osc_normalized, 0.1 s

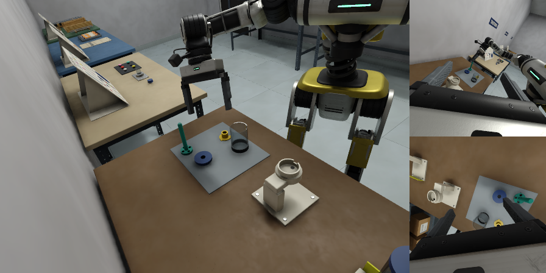R 436 -279 206, 34 26 -90, 12 -96 -23, 110. L 380 196 384, 14 -99 -7, -98 -15 13, 110. Base. Camera 892 49 545, -62 -49 -61, -52 84 -15

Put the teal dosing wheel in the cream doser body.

[-0.001, -0.088, -0.037, -0.050, 0.022, -0.107, -1.00, 0.000, 0.000, 0.000, 0.000, 0.000, 0.000, -1.00, 0.000, 0.000, 0.000]
